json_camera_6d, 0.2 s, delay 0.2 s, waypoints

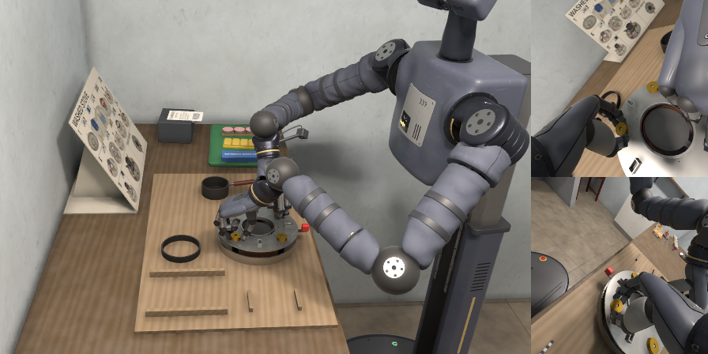R 32 85 1516, -5 87 49, 31 48 -82, 18, tips 15 31 124, 24 65 125, 6 65 125, -10 40 64, -21 39 58. L -68 137 1410, -5 87 48, 95 20 -25, 19, tips 16 -31 123, 24 -65 125, 6 -65 124, -10 -40 64, -21 -40 58. Base. Camera 1732, 5 -87 -48
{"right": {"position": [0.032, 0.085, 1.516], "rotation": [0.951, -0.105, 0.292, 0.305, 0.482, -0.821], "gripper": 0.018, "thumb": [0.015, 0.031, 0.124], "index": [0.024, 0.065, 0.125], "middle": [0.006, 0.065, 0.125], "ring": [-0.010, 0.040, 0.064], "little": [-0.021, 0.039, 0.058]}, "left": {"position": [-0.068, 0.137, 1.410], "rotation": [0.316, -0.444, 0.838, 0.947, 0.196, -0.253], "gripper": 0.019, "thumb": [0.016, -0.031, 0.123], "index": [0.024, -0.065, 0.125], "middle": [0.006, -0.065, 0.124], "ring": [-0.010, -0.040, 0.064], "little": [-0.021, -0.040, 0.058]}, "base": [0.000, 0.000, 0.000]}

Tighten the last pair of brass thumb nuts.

{"right": {"position": [0.032, 0.085, 1.515], "rotation": [0.913, 0.238, -0.331, -0.404, 0.427, -0.809], "gripper": 0.003, "thumb": [0.017, 0.042, 0.121], "index": [0.023, 0.060, 0.124], "middle": [0.006, 0.059, 0.123], "ring": [-0.010, 0.040, 0.059], "little": [-0.021, 0.039, 0.055]}, "left": {"position": [-0.067, 0.137, 1.409], "rotation": [0.933, -0.133, 0.333, 0.356, 0.466, -0.810], "gripper": 0.004, "thumb": [0.016, -0.044, 0.119], "index": [0.023, -0.057, 0.123], "middle": [0.006, -0.057, 0.122], "ring": [-0.010, -0.040, 0.059], "little": [-0.021, -0.040, 0.055]}, "base": [0.000, 0.000, -0.001]}
